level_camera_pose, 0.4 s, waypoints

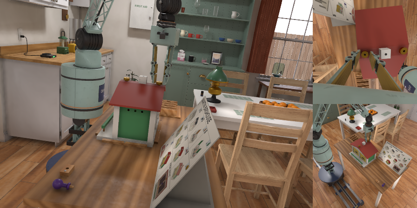R 41 218 1181, 0 100 0, -95 0 32, 39. Base. Camera 496, 3 28 96, 99 -11 0
R510555545500600500405500532039 B500500500

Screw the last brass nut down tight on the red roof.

R510555545500600500406500467039
